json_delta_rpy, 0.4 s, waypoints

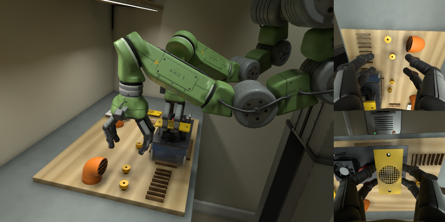R 355 62 145, -1 0 -100, 0 100 0, 53, tips 18 -35 146, 18 34 146, -18 34 146, -18 -35 146. L 453 221 138, 0 0 -100, 100 0 0, 69, tips 18 43 146, 18 -42 146, -18 -42 146, -18 42 146. Base. Camera 277 735 473, 14 -91 -39, -98 -19 10

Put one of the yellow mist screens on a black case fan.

{"right": {"position": {"x": 0.0, "y": 0.3, "z": -10.6}, "rotation": {"roll": 0.1, "pitch": -0.1, "yaw": 0.1}, "grip": 0.30, "thumb": {"thumb_x": 0.0, "thumb_y": 10.6, "thumb_z": -1.9}, "index": {"index_x": 0.0, "index_y": -15.5, "index_z": -3.2}, "middle": {"middle_x": 0.0, "middle_y": -15.5, "middle_z": -2.7}, "ring": {"ring_x": 0.0, "ring_y": 16.8, "ring_z": -3.6}}, "left": {"position": {"x": -0.1, "y": -0.2, "z": 0.1}, "thumb": {"thumb_x": 0.0, "thumb_y": 0.2, "thumb_z": 0.0}, "index": {"index_x": 0.0, "index_y": -0.3, "index_z": 0.0}, "middle": {"middle_x": 0.0, "middle_y": -0.1, "middle_z": 0.0}, "ring": {"ring_x": 0.0, "ring_y": 0.1, "ring_z": 0.0}}, "base": {"forward": 0.1, "left": 0.0, "turn_left": 0.0}}
